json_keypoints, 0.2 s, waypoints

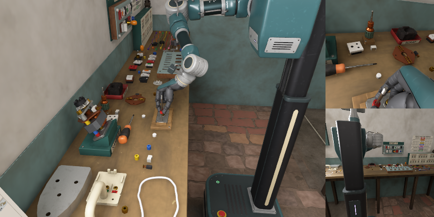R 438 123 870, 16 35 -92, 77 -63 -10, 3, tips 15 34 124, 16 60 125, 7 44 67, -10 42 60, -22 41 54. Base. Camera 352 962 1375, 8 -86 -51, -100 -10 0
{"arm": {"points": [419.2, 80.9, 981.2, 429.2, 129.7, 871.5, 446.8, 115.5, 869.1], "thumb": [15.2, 34.0, 124.0], "index": [15.7, 59.7, 124.9], "middle": [6.6, 43.7, 67.1], "ring": [-9.9, 41.7, 59.9], "little": [-21.8, 40.6, 54.4]}, "base": [0.0, 0.0, 0.000]}

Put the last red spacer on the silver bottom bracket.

{"arm": {"points": [418.7, 80.8, 960.8, 430.1, 129.1, 851.1, 445.7, 116.7, 849.1], "thumb": [15.5, 37.1, 122.8], "index": [16.0, 56.3, 123.9], "middle": [5.8, 44.3, 66.7], "little": [-20.8, 40.7, 53.7]}}
